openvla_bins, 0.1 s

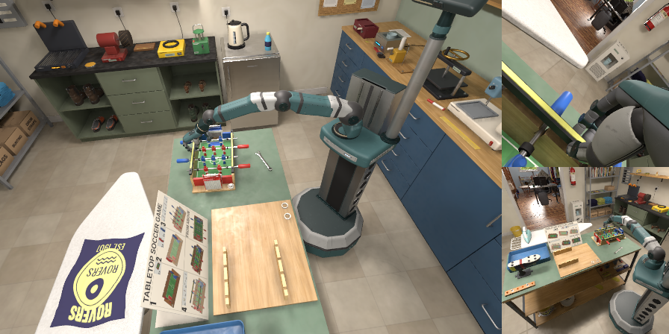R -317 -96 1386, -3 63 78, -100 4 -8, 9, tips 16 34 124, 22 58 125, 4 58 125. Base. Camera 1053, -4 -67 -74

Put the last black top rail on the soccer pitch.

128 129 129 128 128 128 0 128 128 128 128 128 128 128 128 128 128 128 128
